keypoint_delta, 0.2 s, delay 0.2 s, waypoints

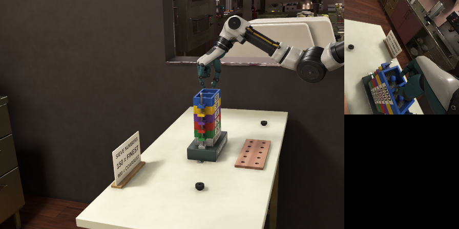R 121 339 1409, -2 100 0, -95 -2 -31, 14, tips 15 27 124, 15 67 125, 7 44 69, -10 40 62, -21 39 56. Base. Camera 1375, -1 31 95, 100 5 0

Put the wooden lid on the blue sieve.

R569500540504500491500500509t500500500i500500500m500500503r500500503l501500502 B500500500
